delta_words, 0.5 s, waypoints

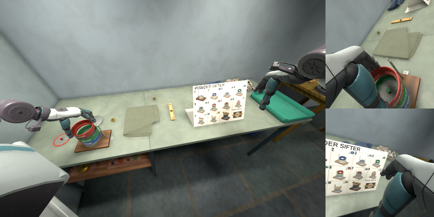R 474 331 414, 0 100 0, 42 0 91, 119, tips 21 -14 152, 30 130 154, 6 130 155. L -456 504 364, 1 100 1, -55 1 -84, 105, tips 21 6 154, 30 -122 156, 6 -118 155. Base. Head 25 45. Camera 670, 0 70 71, 100 0 0

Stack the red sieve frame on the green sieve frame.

R right 0t500500500 L down 3 away 4 tipnear 1 cw 3 tipright 1 close 15t500487502i500504502m500506500 B500500500
